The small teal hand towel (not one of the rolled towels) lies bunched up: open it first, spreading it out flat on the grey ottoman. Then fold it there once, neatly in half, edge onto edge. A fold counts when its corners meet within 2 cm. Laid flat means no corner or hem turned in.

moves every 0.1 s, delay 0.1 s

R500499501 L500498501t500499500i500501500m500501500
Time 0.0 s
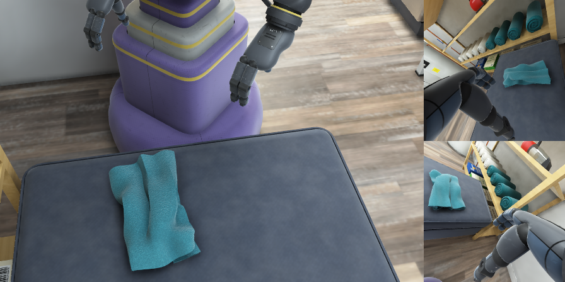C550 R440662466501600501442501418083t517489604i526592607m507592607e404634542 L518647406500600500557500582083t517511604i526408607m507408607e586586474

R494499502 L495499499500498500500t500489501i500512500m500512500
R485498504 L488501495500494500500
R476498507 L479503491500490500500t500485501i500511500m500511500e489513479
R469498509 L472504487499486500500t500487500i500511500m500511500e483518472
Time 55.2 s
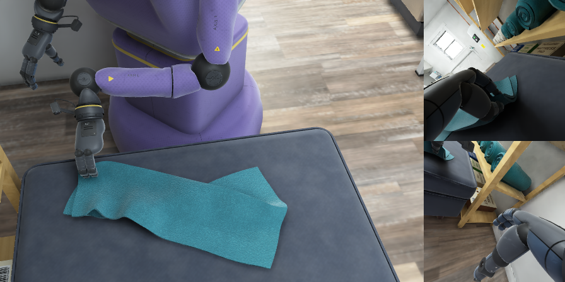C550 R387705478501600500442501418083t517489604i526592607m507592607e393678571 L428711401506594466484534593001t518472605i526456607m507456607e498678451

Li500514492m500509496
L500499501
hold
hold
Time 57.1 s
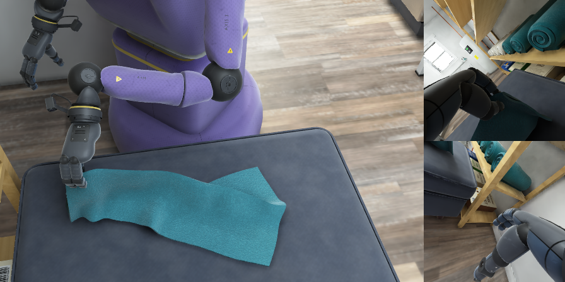C550 R387705478501600500442501418083t517489604i526592607m507592607e393678571 L432686375500594466500534594000t518472605i526456607m507456607e504671434

L506487460
L505491468e499488484
L504493478
L502496490
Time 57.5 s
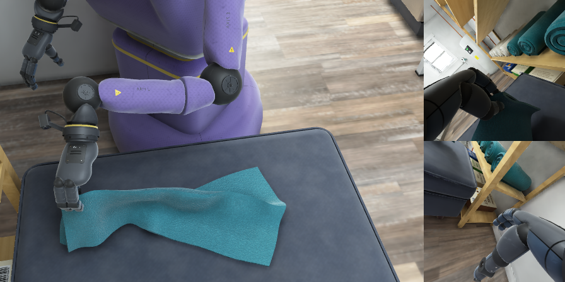C550 R387705478501600500442501418083t517489604i526592607m507592607e393678571 L434681360500594466500534594000t518472605i526456607m507456607e503665426

L501498497
hold
hold
hold
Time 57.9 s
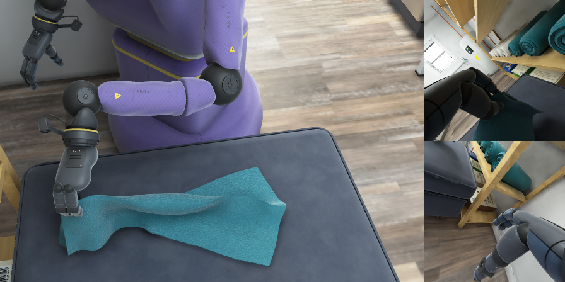C550 R387705478501600500442501418083t517489604i526592607m507592607e393678571 L434681358500594466500534594000t518472605i526456607m507456607e503664425

hold
hold
hold
hold
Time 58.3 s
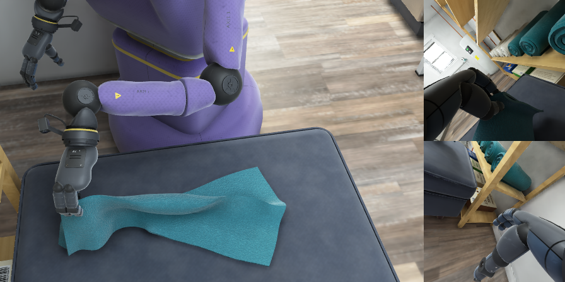C550 R387705478501600500442501418083t517489604i526592607m507592607e393678571 L434681358500594466500534594000t518472605i526456607m507456607e503664425

hold
hold
hold
hold
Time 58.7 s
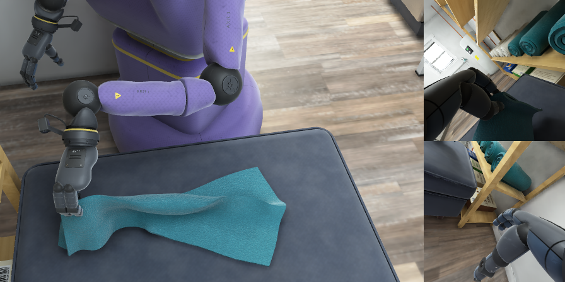C550 R387705478501600500442501418083t517489604i526592607m507592607e393678571 L434681358500594466500534594000t518472605i526456607m507456607e503664425

hold
hold
hold
hold
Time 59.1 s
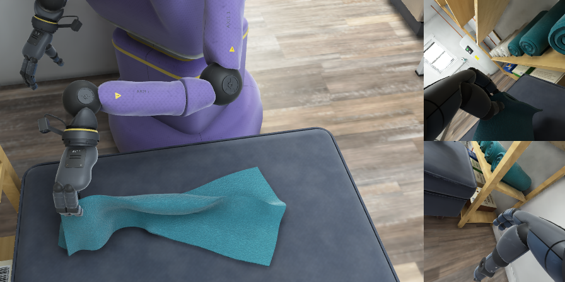C550 R387705478501600500442501418083t517489604i526592607m507592607e393678571 L434681358500594466500534594000t518472605i526456607m507456607e503664425

L499504504500497500500
L498511508500494500500
L495517516500493500500
L493519524500492500500
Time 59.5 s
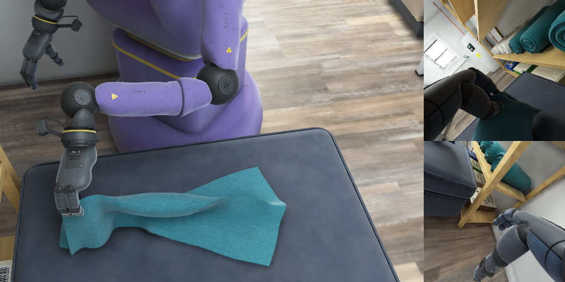C550 R387705478501600500442501418083t517489604i526592607m507592607e393678571 L433684360502594466495534594000t518472605i526456607m507456607e501665426

L491515532
L490509536499498500500
L490508538
L490512538e495509516
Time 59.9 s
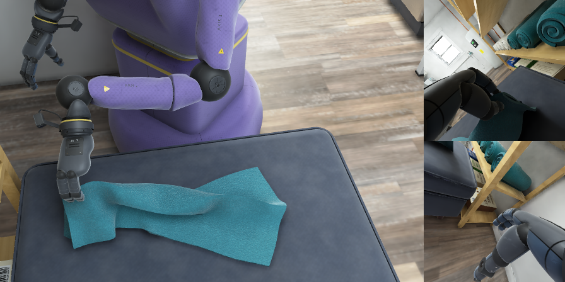C550 R387705478501600500442501418083t517489604i526592607m507592607e393678571 L429691373504594466489535593000t518472605i526456607m507456607e497670434

L490516535e495508515
L491519533e494508517
L491522532e494508518
L492524531
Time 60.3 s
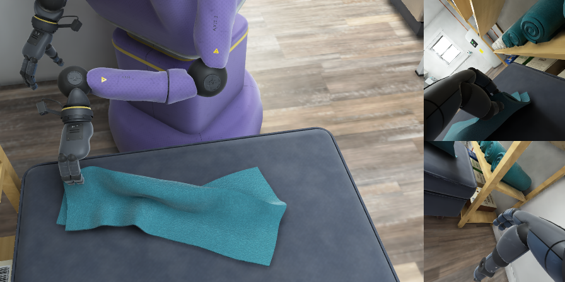C550 R387705478501600500442501418083t517489604i526592607m507592607e393678571 L425699388504594466489535593001t518472605i526456607m507456607e496674441

L492526529
L493526526
L495521520501500500500
L497514513
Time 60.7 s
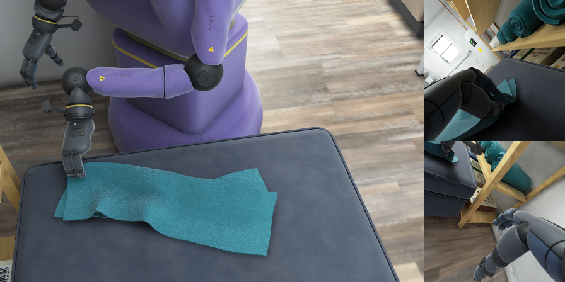C550 R387705478501600500442501418083t517489604i526592607m507592607e393679571 L422710400504594466489535593001t518472605i526456607m507456607e494677449

L498506506t501481493i500514492
hold
L500499501
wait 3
Lt501483494i500511494m500506497
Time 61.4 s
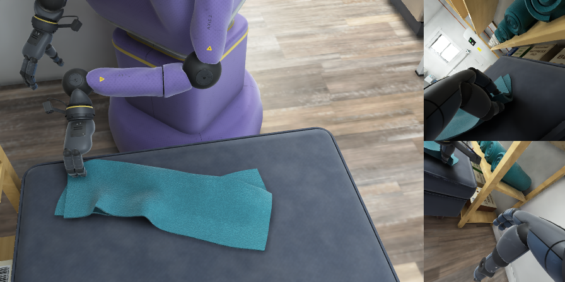C550 R387705478501600500442501418083t517489604i526592607m507592607e393679571 L421713402505594466489534593001t518473606i526456607m507456607e493678452

Lt500493498i500500498m500497499
Lt499504500i500487500m500487500
Lt499508500i500484500m500484500
Lt499509500i500485499m500485499
Li500492499m500492499
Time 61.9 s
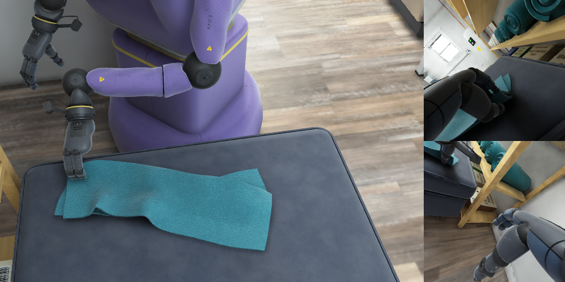C550 R387705478501600500442501418083t517489604i526592607m507592607e393679571 L421713402504594466489534593018t517477605i526443607m507443607e493678452

Lt500502500i500498500m500498500
hold
hold
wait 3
L501494501
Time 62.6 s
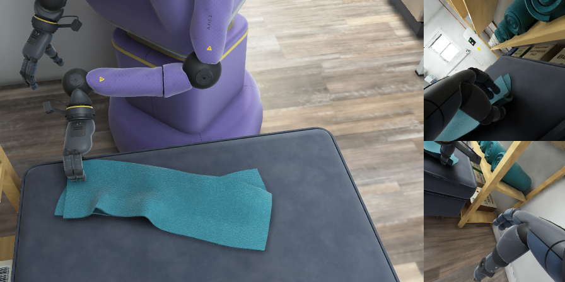C550 R387705478501600500442501418083t517489604i526592607m507592607e393679571 L421713402504594466489534593026t517481605i526439607m507439607e493678452

L501485501
L505478496503501501500e506498491
L513474486508504501500e514496483
L523478475513507500500e523493477
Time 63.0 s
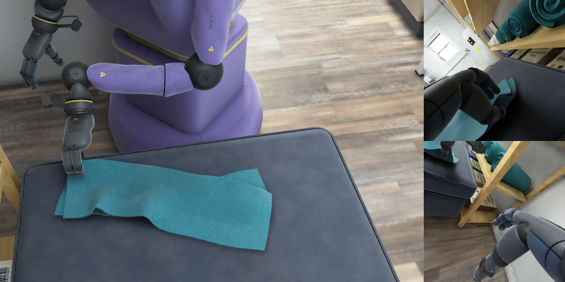C550 R387705478501600500442501418083t517489604i526592607m507592607e393679571 L422707401503595469490531595026t517481605i526439607m507439607e494678450

L530486465518510500500
L530492465518510501500
L523494473514507501500
L513496485509504500500
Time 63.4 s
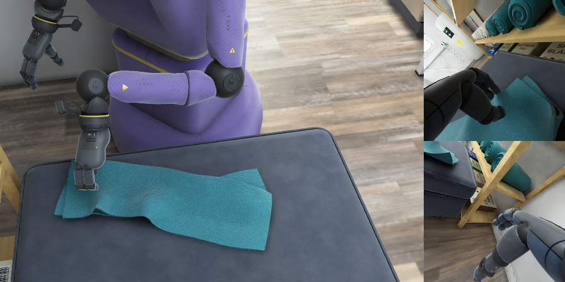C550 R387705478501600500442501418083t517489604i526592607m507592607e393678571 L434702388500600493503507600026t517481605i526439607m507439607e505674440

L506498494
hold
hold
hold
L499505499
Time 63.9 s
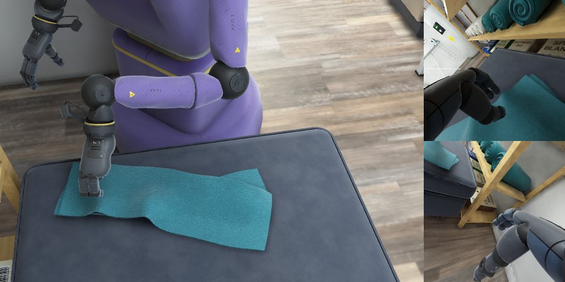C550 R387705478501600501442501418083t517489604i526592607m507592607e393678571 L436701385500600498505502600026t517481605i526439607m507439607e508672437

L498512496
L497517495
L496519496
L495517498
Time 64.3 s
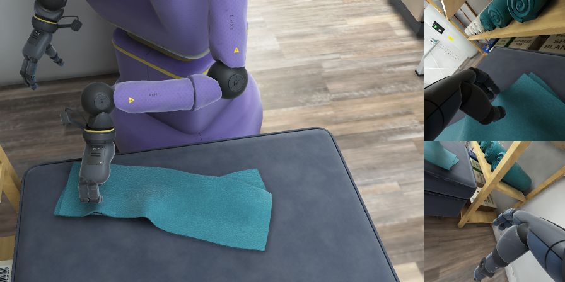C550 R387705478501600500442501418083t517489604i526592607m507592607e393678571 L436706384500600498505502600026t517481605i526439607m507439607e507673438

L495514500
L496511502
L497509502
hold
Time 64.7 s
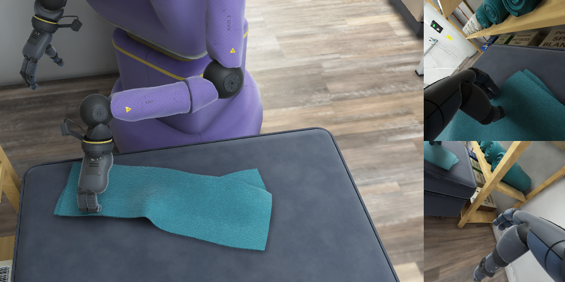C550 R387705478501600500442501418083t517489604i526592607m507592607e393678571 L433713383500600498505502600026t517481605i526439607m507439607e505674439

L500497501
L500486501e502497494
L500476500
L500473500
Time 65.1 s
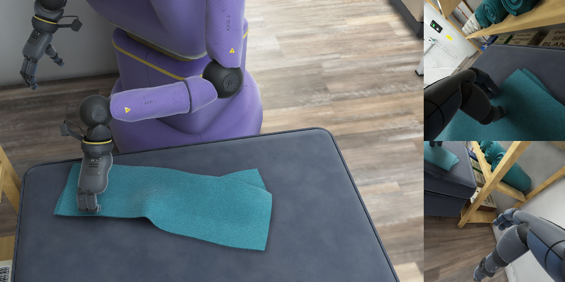C550 R387705478501600501442501418083t517489604i526592607m507592607e393679571 L433713384500600498505502600026t517481605i526439607m507439607e505673439

L501477501
L501487501
L500494500
hold
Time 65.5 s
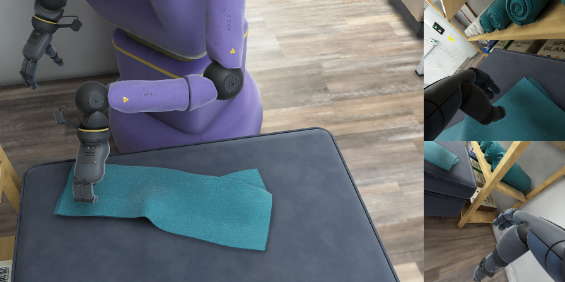C550 R387705478501600500442501418083t517489604i526592607m507592607e393679571 L433704384500600498505502600026t517481605i526439607m507439607e505672437

hold
L511499502500501500500t500506500i500494500m500494500
L524498502t500517500i500483500m500483500
L541497502500501501500t500517500i500483500m500483500
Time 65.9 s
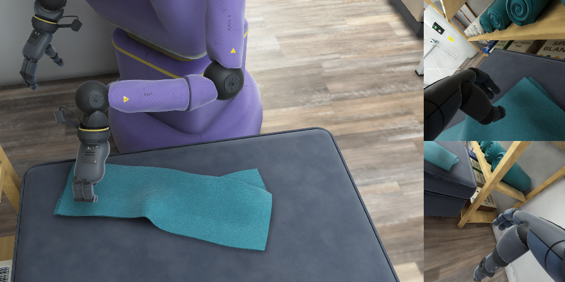C550 R387705478501600500442501418083t517489604i526592607m507592607e393679571 L435704384500600499506501600028t517481606i526438607m507438607e506672437

L553497503500502501500
L560497504500503500500e560487507
L561496504e561480507
L561496504500502500500
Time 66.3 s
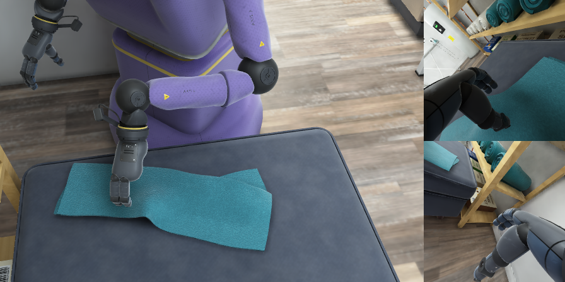C550 R388705478501600500442501418083t517489604i526592607m507592607e393679571 L456703385500600498509502600061t517497606i526422607m507422607e528669440

L562496504500502500500
L561497504500502500500
L559497504500502500500
L556497504500502499500
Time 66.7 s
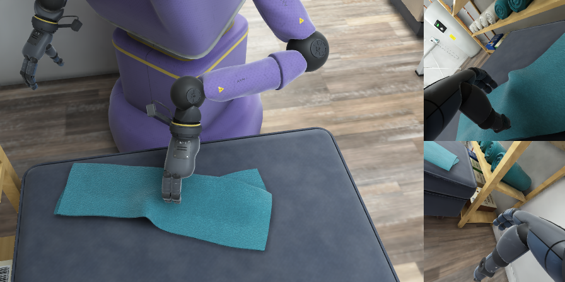C550 R388705478501600500442501418083t517489604i526592607m507592607e393679571 L482702386499600498512502599062t517498605i526421607m507421607e553656445

L553496504500502499500e531472527
L555496504500502500500e522485540
L559497504500502500500e521481540
L552497503500502499500
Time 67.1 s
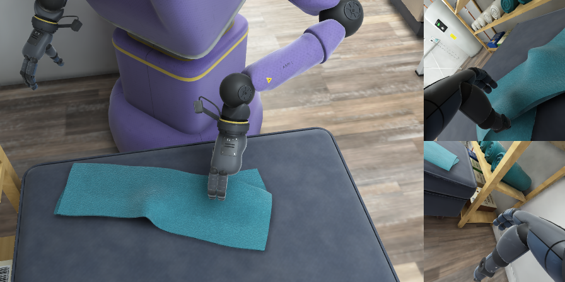C550 R388705478501600501442501418083t517489604i526592607m507592607e393679571 L505701387499600499515502599062t517498605i526421607m507421607e569643458

L538497502
L521498502
L509498501
L502498501499500500500
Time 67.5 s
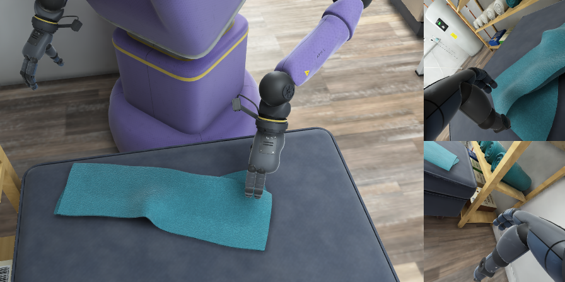C550 R388705478501600501442501418083t517489604i526592607m507592607e393678571 L522700388499600499517501598062t517498605i526421607m507421607e574635467

hold
hold
L500505499
L501514497
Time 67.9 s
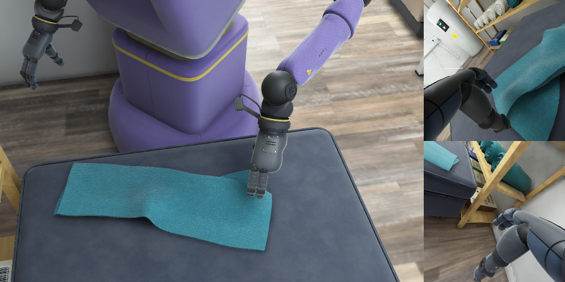C550 R388705478501600501442501418083t517489604i526592607m507592607e393678571 L523700388499600498517502598062t517498605i526421607m507421607e574635467

L502523496
L503528496
L502524497
L501517499
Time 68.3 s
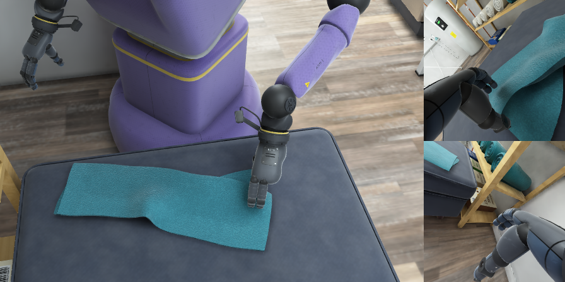C550 R388705478501600500442501418083t517489604i526592607m507592607e393678571 L524710386500600498517502598062t517498605i526421607m507421607e572639466

L500508500
L500502501
L500499501
hold
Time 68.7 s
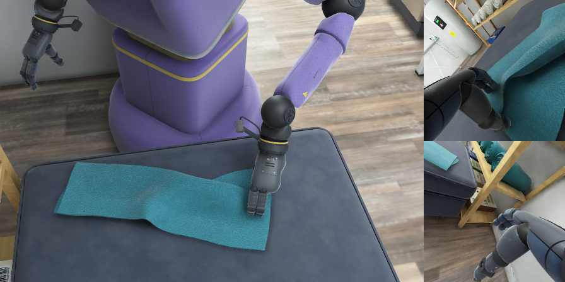C550 R388705478501600501442501418083t517489604i526592607m507592607e393678571 L524715386499600498518502598062t517498605i526421607m507421607e570642465

hold
Lt500494500i500505500m500505500
L500498500
L500498499
Lt500495500i500505500m500505500
L500499499t500495500i500505500m500505500
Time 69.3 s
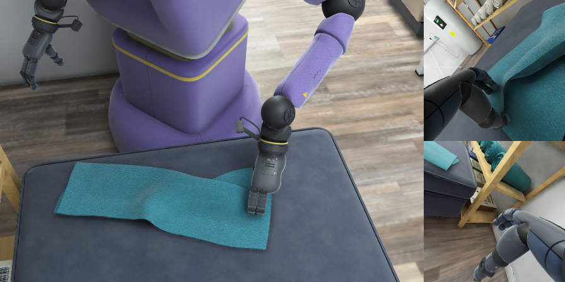C550 R388705478501600501442501418083t517489604i526592607m507592607e393678571 L524715385499600498517502598053t517493605i526425607m507425607e570642465

Li500505500m500505500
L500498499t500496500i500505500m500505500
Lt500496500i500505500m500505500
L499498499t500496500i500505500m500505500
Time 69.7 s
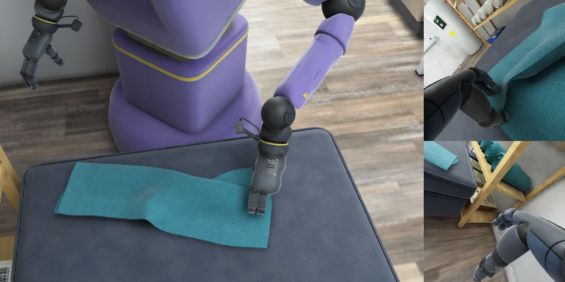C550 R388705478501600501442501418083t517489604i526592607m507592607e393678571 L524715385499600498517502598043t517489606i526431607m507431607e570642465

Lt500496500i500505500m500505500
L500499500t500496500i500506500m500506500
L500499500t500496500i500506500m500506500
L500499499t500501500i500506500m500506500
Li500506499m500506499
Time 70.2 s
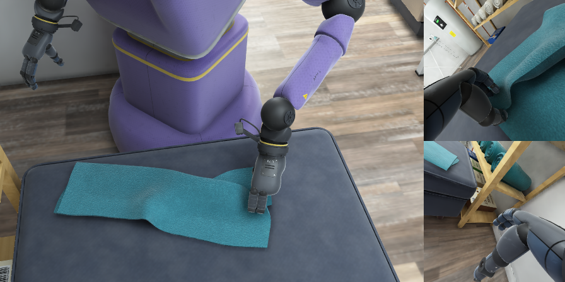C550 R388705478501600500442501418083t517489604i526592607m507592607e393678571 L524715384499600498517502598036t517487606i526436607m507436607e570642464

L500499500i500507499m500507499
L500499500i500507499m500507499
hold
Li500506500m500506500
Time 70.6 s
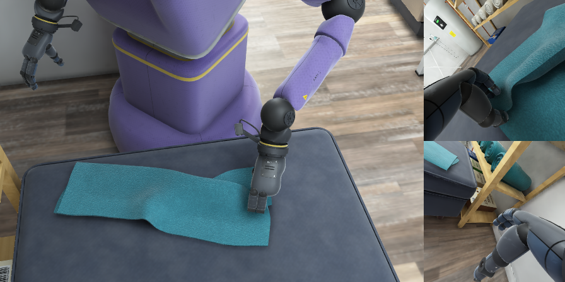C550 R388705478501600501442501418083t517489604i526592607m507592607e393678571 L523715383499600498517502598033t517490606i526441607m507441607e570642463

Li500506500m500506500
Li500506500m500501500
Li500507499m500500499
Li500508499
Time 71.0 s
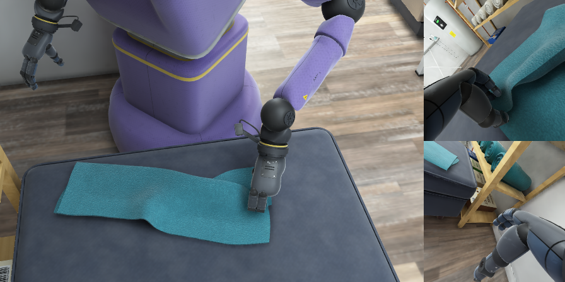C550 R388705478501600501442501418083t517489604i526592607m507592607e393678571 L523715383499600498517502598031t517491606i526445607m507445607e570642463

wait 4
Li500505499
L500499501t500489499i500507497m500505498
L500495501t501482497i500511495m500507497
L500488501t501476496i500515494m500509497
L500477500499499500500m500508497
L499468497496497500500t500487497i500510496m500505499e506490502
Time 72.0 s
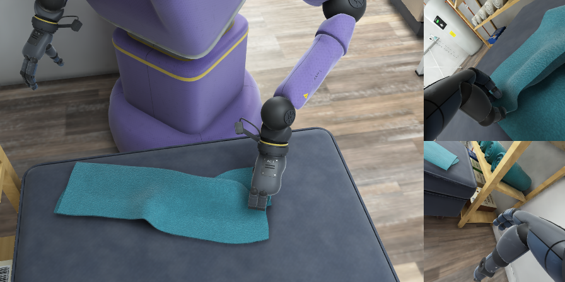C550 R388705478501600501442501418083t517489604i526592607m507592607e393678571 L524713383500600498517502598010t518478604i526452605m507452605e571641463

L498460494492495501500t500492498i500508497m500503500e503497509
L497455491488492501500i500508498m500503501e498507514
L498461491488493501500t499504504i500498504m500498504
L499480495t499503503
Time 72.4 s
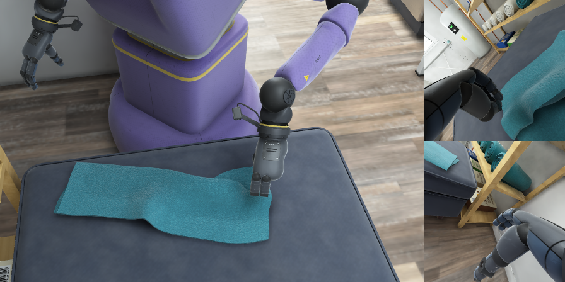C550 R388705478501600500442501418083t517489604i526592607m507592607e393679571 L523697381499599487510513599000t518468602i526459603m507459603e572640467

Lt499500502
Lt500496501
L500500500501500500500t500505500i500488500m500488500
L499506495503499500500t500511500i500483500m500487499
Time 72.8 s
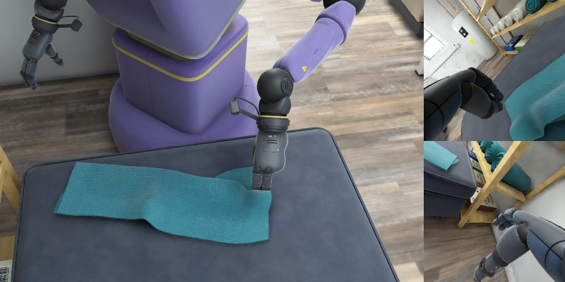C550 R388705478501600501442501418083t517489604i526592607m507592607e393679571 L523693379499598482507518598000t517469606i526456607m507456607e571641469

L499513490505499500500m500486500
L498521485507499500500m500491500
L498525483509498500500i500496500
L499527485508498499500
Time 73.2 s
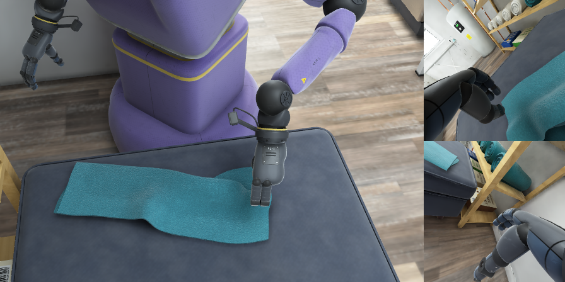C550 R388705478501600500442501418083t517489604i526592607m507592607e393679571 L522699375499599489506511599023t516479606i526441607m507441607e570642462

L499529490506499499500
L499529495
L499525498
L500517499
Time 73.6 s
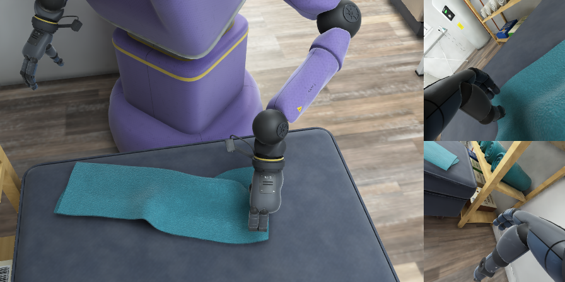C550 R388705478501600501442501418083t517489604i526592607m507592607e393679571 L522712370500600498504502600026t517480606i526439607m507439607e566645453

L500507494
L501503486
L501503478
L501503474t501494500i500498501
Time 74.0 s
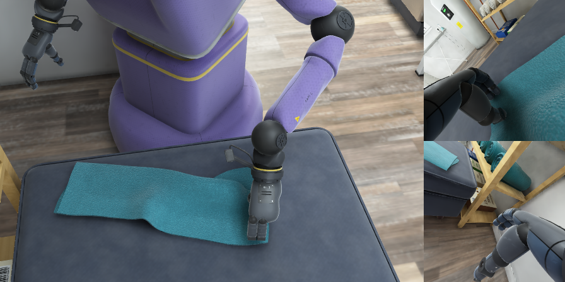C550 R388705478501600500442501418083t517489604i526592607m507592607e393679571 L521716367500600498504502600030t516486606i526441606m507441606e563648450

L501503474t501492500i500497501m500497501
L501503478t502490499i500496501m500496501
L501503484t502488499
L501503492t502487498i500495501m500495501
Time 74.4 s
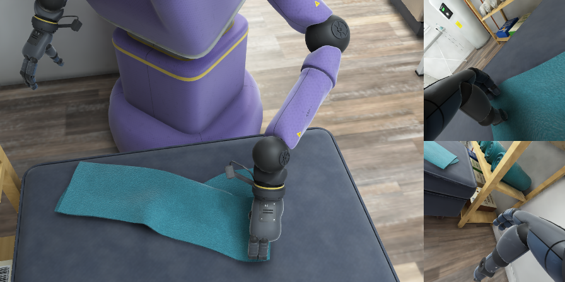C550 R387705478501600500442501418083t517489604i526592607m507592607e393679570 L521716357500600499504501600031t516487606i526441606m507441606e559648442

Lt502487498e498501497
Lt502487498
hold
Lt502490498i500496501
